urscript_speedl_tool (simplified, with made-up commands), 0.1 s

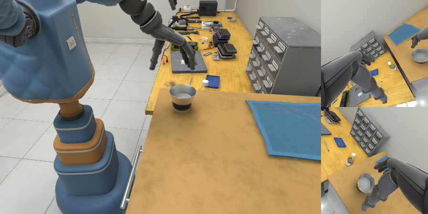R 28 279 600, 0 100 0, 98 0 21, 96, tips 17 -13 122, 29 106 124, 6 107 124, -18 107 121. L -15 149 823, 0 100 0, -100 0 -4, 96, tips 17 13 122, 29 -106 123, 6 -107 125, -18 -107 121. Camera 1459, -1 60 80, 100 2 0

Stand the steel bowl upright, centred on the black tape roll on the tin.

right: speedl(in_tool([0.000, -0.008, -0.007, 0.00, 0.00, 0.00]), a=5)
right: rq_move(0)
right: set_thumb([0.000, 0.000, 0.000])
right: set_index([0.000, 0.000, 0.000])
right: set_middle([0.000, 0.000, 0.000])
right: set_ring([0.000, 0.000, 0.000])
left: speedl(in_tool([0.000, 0.000, 0.000, 0.00, 0.00, 0.00]), a=5)
left: rq_move(0)
left: set_thumb([0.000, 0.000, 0.000])
left: set_index([0.000, 0.000, 0.000])
left: set_middle([0.000, 0.000, 0.000])
left: set_ring([0.000, 0.000, 0.000])
